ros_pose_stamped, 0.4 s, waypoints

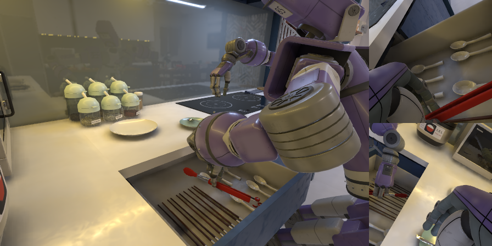R 449 93 354, -10 0 -99, 6 100 -1, 25, tips 15 27 125, 23 67 126, 6 67 126, -10 40 66. L 262 316 104, 0 0 -100, -42 91 0, 7, tips 15 -35 122, 23 -56 124, 6 -57 123, -10 -43 56. Camera -107 773 514, 72 -61 -33, -64 -77 2
right_pose: {position: {x: 0.4494, y: 0.0928, z: 0.3537}, orientation: {x: -0.029, y: -0.998, z: 0.002, w: 0.050}}
right_gripper: {position: 0.0253}
right_thumb: {thumb_x: 0.0148, thumb_y: 0.0268, thumb_z: 0.1249}
right_index: {index_x: 0.0235, index_y: 0.0673, index_z: 0.1258}
right_middle: {middle_x: 0.0064, middle_y: 0.0668, middle_z: 0.1257}
right_ring: {ring_x: -0.0099, ring_y: 0.0405, ring_z: 0.0660}
left_pose: {position: {x: 0.2618, y: 0.3163, z: 0.1045}, orientation: {x: 0.212, y: -0.977, z: -0.001, w: 0.000}}
left_gripper: {position: 0.0068}
left_thumb: {thumb_x: 0.0148, thumb_y: -0.0345, thumb_z: 0.1224}
left_index: {index_x: 0.0230, index_y: -0.0560, index_z: 0.1241}
left_middle: {middle_x: 0.0060, middle_y: -0.0566, middle_z: 0.1234}
left_ring: {ring_x: -0.0101, ring_y: -0.0430, ring_z: 0.0558}

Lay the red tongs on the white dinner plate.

right_pose: {position: {x: 0.4494, y: 0.0927, z: 0.3537}, orientation: {x: -0.029, y: -0.998, z: 0.002, w: 0.050}}
right_thumb: {thumb_x: 0.0149, thumb_y: 0.0269, thumb_z: 0.1249}
right_index: {index_x: 0.0234, index_y: 0.0673, index_z: 0.1258}
right_middle: {middle_x: 0.0064, middle_y: 0.0676, middle_z: 0.1257}
right_ring: {ring_x: -0.0099, ring_y: 0.0405, ring_z: 0.0661}
left_pose: {position: {x: 0.2607, y: 0.3293, z: 0.1668}, orientation: {x: 0.334, y: -0.943, z: 0.000, w: 0.000}}
left_gripper: {position: 0.0000}
left_thumb: {thumb_x: 0.0167, thumb_y: -0.0488, thumb_z: 0.1186}
left_index: {index_x: 0.0219, index_y: -0.0454, index_z: 0.1215}
left_middle: {middle_x: 0.0057, middle_y: -0.0493, middle_z: 0.1215}
left_ring: {ring_x: -0.0101, ring_y: -0.0430, ring_z: 0.0556}
